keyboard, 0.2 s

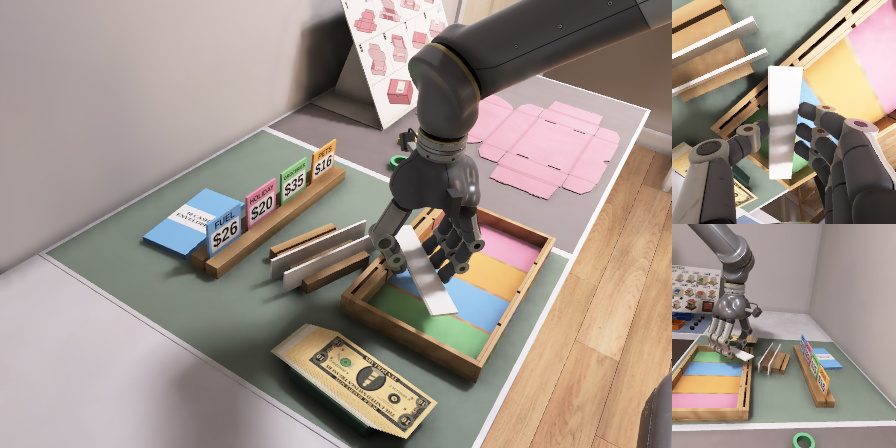R 171 531 637, 5 100 2, 97 -5 25, 34, tips 0 -31 176, 30 26 178, 0 26 178, -30 26 178. Camera 602, 6 60 79, 100 -10 0

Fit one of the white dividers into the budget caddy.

> a16 f8 s25 k1 e1 l1 x15
